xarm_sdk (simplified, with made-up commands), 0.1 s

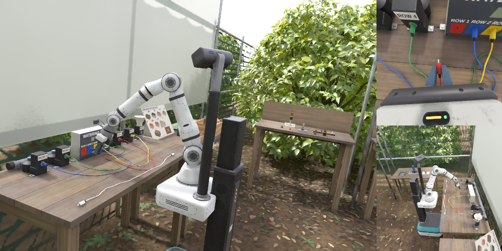R 562 206 93, 41 10 -91, 23 -97 0, 13. Base. Camera -535 1355 620, 42 -88 -21, -89 -45 11
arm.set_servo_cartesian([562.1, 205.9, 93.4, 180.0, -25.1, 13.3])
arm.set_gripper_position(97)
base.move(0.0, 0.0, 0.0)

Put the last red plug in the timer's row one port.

arm.set_servo_cartesian([602.7, 178.5, 79.1, 179.4, -25.1, 5.5])
arm.set_gripper_position(2)
base.move(-0.1, 0.0, 0.0)
